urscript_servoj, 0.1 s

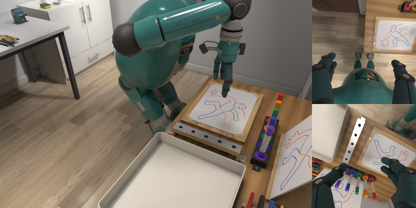R joints 128 102 -76 106 112 -105 -83, 441 -383 1018, 0 0 -100, -47 88 0, 80, tips 0 -49 145, 12 48 146, -12 48 146. L joints 141 46 -54 97 -58 115 5, 371 23 1128, 0 0 -100, 0 -100 0, 126, tips 0 75 145, 12 -74 147, -12 -74 147. Torso joints 361. Base. Camera 594 -1041 1424, -42 68 -60, 86 51 -1
servoj([2.2343, 1.7781, -1.3202, 1.8413, 1.9487, -1.8367, -1.4484]) # right
rq_move(93) # right
set_thumb([0.000, -0.049, 0.145]) # right
set_index([0.012, 0.048, 0.146]) # right
set_middle([-0.012, 0.048, 0.146]) # right
servoj([2.4553, 0.7942, -0.9417, 1.6919, -1.0101, 2.0075, 0.0957]) # left
rq_move(0) # left
set_thumb([0.000, 0.075, 0.145]) # left
set_index([0.012, -0.074, 0.147]) # left
set_middle([-0.012, -0.074, 0.147]) # left
set_torso([0.361])
set_base([0.000, 0.000, 0.0000])

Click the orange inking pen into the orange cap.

halt
